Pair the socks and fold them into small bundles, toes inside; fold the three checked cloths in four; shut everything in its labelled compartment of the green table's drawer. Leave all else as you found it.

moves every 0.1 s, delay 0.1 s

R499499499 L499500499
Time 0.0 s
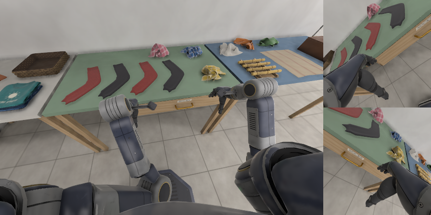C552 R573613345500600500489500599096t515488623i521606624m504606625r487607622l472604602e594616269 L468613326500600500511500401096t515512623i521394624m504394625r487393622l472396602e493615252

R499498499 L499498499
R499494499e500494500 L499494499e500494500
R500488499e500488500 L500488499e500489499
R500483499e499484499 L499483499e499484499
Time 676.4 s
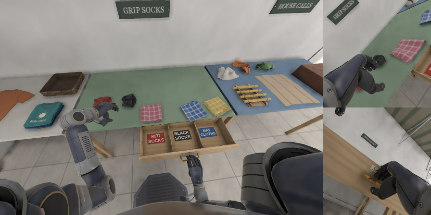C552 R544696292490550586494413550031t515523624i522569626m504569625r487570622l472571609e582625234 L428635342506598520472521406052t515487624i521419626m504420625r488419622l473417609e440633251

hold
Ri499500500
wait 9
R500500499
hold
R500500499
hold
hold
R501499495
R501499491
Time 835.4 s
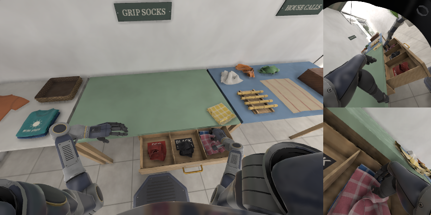C552 R596699336497596527489473596019t515530623i521564625m504564625r487562622l472564610e558633241 L437644310541591510412542479096t515518620i521392623m504388622r488387618l472390598e430632243

R500499499i500506501m500505501r500506500
hold
hold
R500496499501500500500
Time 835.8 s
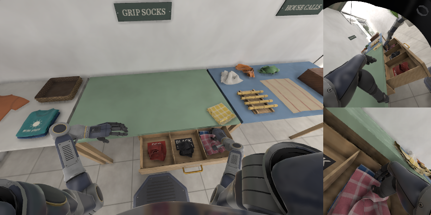C552 R596699336497596527489473596023t515528624i521566625m504566625r487566622l473568610e558633241 L437644310541591510412542479096t515518620i521392623m504388622r488387618l472390598e430632243

R500493499
R499491498
R500490498501500500500
R500489498
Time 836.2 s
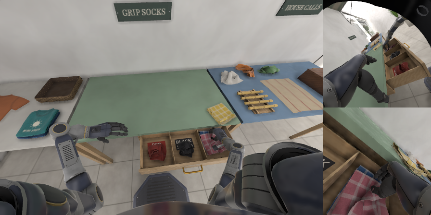C552 R596697336497596528489472595024t515527624i521566625m504566625r487567622l473568610e555633242 L437644310541591510412542479096t515518620i521392623m504388622r488387618l472390598e430632243

R500488497
R498487496499500501500
R498487495498500500500
R498489496m500504500
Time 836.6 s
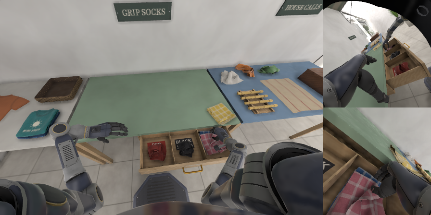C552 R596692334497596528489472595023t515527624i521566625m504563625r487567622l473568610e550634244 L437644310541591510412542479096t515518620i521392623m504388622r488387618l472390598e430632243

R498492496499500500500m500505501
Rm500506501
hold
hold
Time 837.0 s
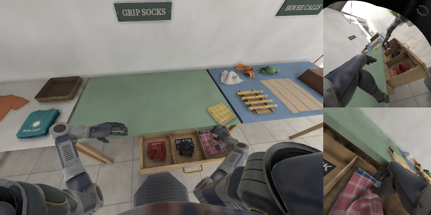C552 R596689333497596526490474596024t515527624i521566625m504566625r487567622l473568610e545634248 L437644310541591510412542479096t515518620i521392623m504388622r488387618l472390598e430632243

R499499500t497483500i501494500m500491499r500491499l501488498
Rt497480500i501487496m500489496r500488496
Ri501487496m500490497r501488495l501489497
Ri499487495m500496498r501488494l503490496
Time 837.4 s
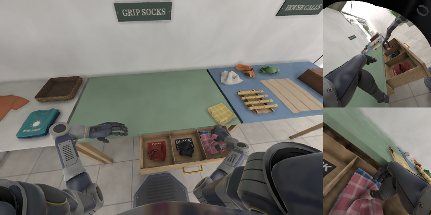C552 R595689333497597526489474596031t513511625i522557623m504558623r487557619l474558608e544634248 L437644310541591510412542479096t515518620i521392623m504388622r488387618l472390598e430632243

Ri499488494r502489494l503490496
Ri498488494r502489493l504491495
Ri498489493r502490493l504491495
Ri499492494r501490492l503491494
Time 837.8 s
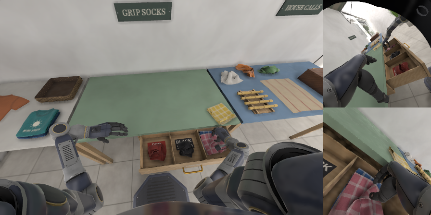C552 R596689333497597526489474596026t512507624i520542616m504556622r490543611l478546602e544634248 L437644310541591510412542479096t515518620i521392623m504388622r488387618l472390598e430632243

Rr501491492l503492494
Ri500497497r501491491l503492493
Ri500498497r501492491l503493493
Ri500499497r501493491l503495494
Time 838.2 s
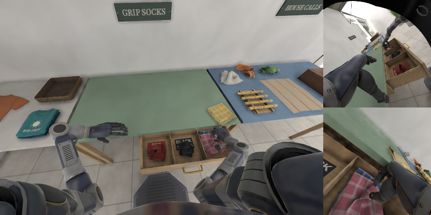C552 R596689333497597526489474596023t512507624i520535610m504556622r491531601l481534594e544634248 L437644310541591510412542479096t515518620i521392623m504388622r488387618l472390598e430632243

Ri500499497r501495492l503497495
R498499497i500499497r500498494l503499496
R496498494499499500500i500498496r500499495l503500496
R493497493i500498496r500500496l502500497e482498515
